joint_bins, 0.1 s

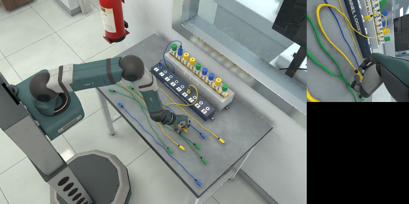R joints 36 74 96 -37 -44, 524 -350 818, -1 -50 -87, 100 -4 1, 1, tips 18 36 105, 18 60 107, 7 44 64. Torso joints 805. Base. Camera -66 -766 2125, 38 42 -82, 74 -68 -1

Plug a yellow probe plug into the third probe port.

125 118 135 129 137 0 128 128 128 128 128 128 128 128 128 128 128 128 128
